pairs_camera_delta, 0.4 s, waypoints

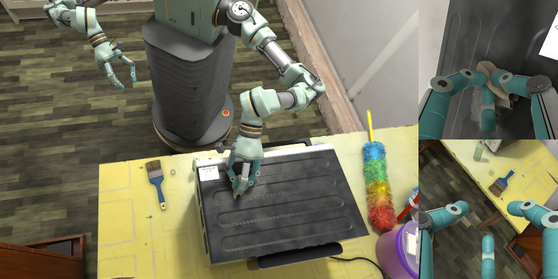R -311 -205 991, 44 84 32, -81 52 -27, 55, tips 0 -36 147, 31 18 147, -31 18 147. L 90 133 772, -14 96 24, -83 -24 50, 7, tips 0 12 144, 10 -6 144, -10 -6 144. Camera 1068, 6 -46 -89

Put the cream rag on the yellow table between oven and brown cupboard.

R: position x=+0 y=+0 z=+0 grip=+1 index index_x=+0 index_y=+0 index_z=+0 middle middle_x=+0 middle_y=+0 middle_z=+0 | L: position x=+21 y=-25 z=+13 grip=+5 thumb thumb_x=+0 thumb_y=+1 thumb_z=+1 index index_x=+2 index_y=-1 index_z=+2 middle middle_x=-2 middle_y=-1 middle_z=+2
